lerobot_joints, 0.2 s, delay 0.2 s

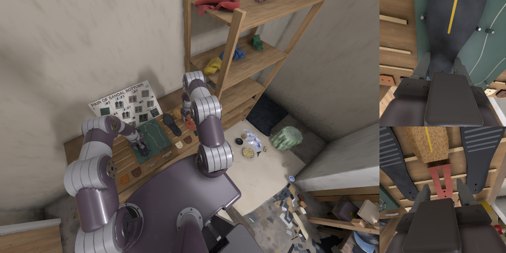R joints 21 60 24 73 1 24 -23, 471 -334 77, 0 0 -100, 2 -100 0, 67. L joints -18 63 23 72 -2 21 20, 473 68 50, 0 0 -100, 1 -100 0, 59. Torso joints 844. Base. Camera -5 -22 905, 41 -29 -86, -56 -83 1
{"right_j1.pos": 20.8, "right_j2.pos": 59.9, "right_j3.pos": 23.6, "right_j4.pos": 72.9, "right_j5.pos": 1.5, "right_j6.pos": 23.9, "right_j7.pos": -23.1, "right_grip.pos": 71, "left_j1.pos": -17.7, "left_j2.pos": 63.4, "left_j3.pos": 23.3, "left_j4.pos": 72.1, "left_j5.pos": -1.9, "left_j6.pos": 21.3, "left_j7.pos": 19.8, "left_grip.pos": 63, "t1.pos": 843.6, "forward.pos": 0.0, "left.pos": 0.0, "turn_left.pos": 0.0}

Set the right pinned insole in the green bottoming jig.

{"right_j1.pos": 20.8, "right_j2.pos": 59.9, "right_j3.pos": 23.6, "right_j4.pos": 72.8, "right_j5.pos": 1.5, "right_j6.pos": 24.0, "right_j7.pos": -23.1, "right_grip.pos": 71, "left_j1.pos": -17.6, "left_j2.pos": 64.7, "left_j3.pos": 23.5, "left_j4.pos": 71.2, "left_j5.pos": -2.0, "left_j6.pos": 20.3, "left_j7.pos": 19.7, "left_grip.pos": 79, "t1.pos": 843.6, "forward.pos": -0.2, "left.pos": 0.1, "turn_left.pos": 0.0}
